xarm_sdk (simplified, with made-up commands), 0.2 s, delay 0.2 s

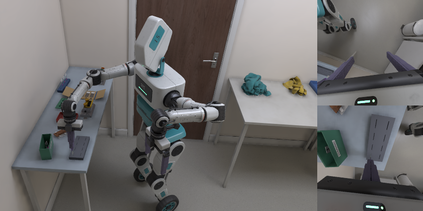R 610 0 90, 11 18 -98, -84 54 0, 0. L 351 489 313, 0 0 -100, 0 100 0, 128. Base. Camera 837 1172 1262, -46 -66 -60, -85 52 7
right.set_servo_cartesian([610.1, -0.2, 90.1, 179.9, 12.1, -122.6])
right.set_gripper_position(1)
left.set_servo_cartesian([350.7, 488.6, 312.6, -180.0, 0.0, 180.0])
left.set_gripper_position(850)
base.move(0.0, 0.0, 0.0)

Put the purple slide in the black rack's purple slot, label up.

right.set_servo_cartesian([610.0, -0.2, 103.6, 180.2, 12.2, -122.8])
right.set_gripper_position(0)
